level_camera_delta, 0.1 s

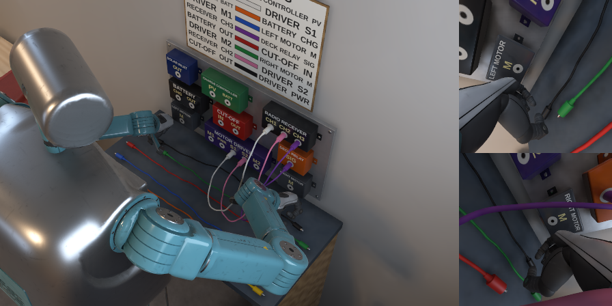R 178 1282 886, 29 93 -23, 69 -3 73, 10, tips 18 29 106, 17 65 108, 7 44 74. L -225 1284 1225, -28 93 25, -59 4 -80, 10, tips 18 -29 107, 17 -65 108, 6 -43 74. Base. Camera 1308, 0 74 67, 100 0 0

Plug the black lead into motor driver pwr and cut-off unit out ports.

R505514503500502499501t500500500i500500500m499500500 L502516504500495500501t500501500i500500500m500500500
